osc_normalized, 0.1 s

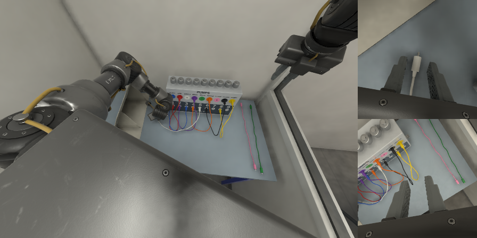R 546 -111 1352, 34 0 -94, 0 -100 0, 25. L 453 414 889, 26 52 -82, 90 -44 1, 33. Base. Head 28 58. Camera 111 32 1610, 46 25 -85, 47 -88 0

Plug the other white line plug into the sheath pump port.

[0.000, 0.000, 0.000, 0.000, 0.000, 0.000, 0.55, 0.006, 0.006, -0.027, 0.000, 0.000, 0.000, 0.61, 0.000, 0.000, 0.000, 0.000, 0.000]
